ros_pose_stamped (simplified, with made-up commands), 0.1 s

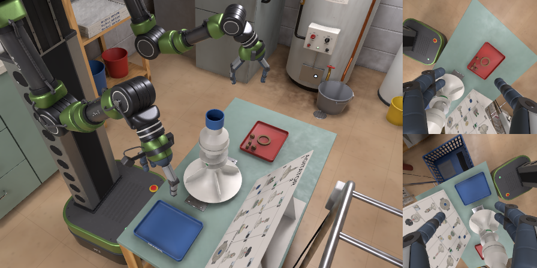R 517 -278 1065, 0 0 -100, -90 44 0, 90, tips 0 -54 145, 12 53 147, -12 53 147. L 577 259 1041, 0 0 -100, 92 40 -1, 90, tips 0 54 146, 12 -53 147, -12 -53 147. Base. Camera 814 -680 1722, -29 64 -71, 91 41 0
right_pose: {position: {x: 0.5167, y: -0.2783, z: 1.0655}, orientation: {x: 0.529, y: -0.849, z: -0.001, w: 0.001}}
right_gripper: {position: 0.0901}
right_thumb: {thumb_x: 0.0000, thumb_y: -0.0543, thumb_z: 0.1453}
right_index: {index_x: 0.0115, index_y: 0.0528, index_z: 0.1469}
right_middle: {middle_x: -0.0115, middle_y: 0.0529, middle_z: 0.1470}
left_pose: {position: {x: 0.5768, y: 0.2587, z: 1.0413}, orientation: {x: -0.547, y: -0.837, z: 0.003, w: 0.001}}
left_gripper: {position: 0.0900}
left_thumb: {thumb_x: 0.0000, thumb_y: 0.0545, thumb_z: 0.1459}
left_index: {index_x: 0.0115, index_y: -0.0525, index_z: 0.1465}
left_middle: {middle_x: -0.0115, middle_y: -0.0528, middle_z: 0.1467}
base: {forward: 0.0000, left: 0.0000, turn_left: 0.000}

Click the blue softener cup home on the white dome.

finished: true
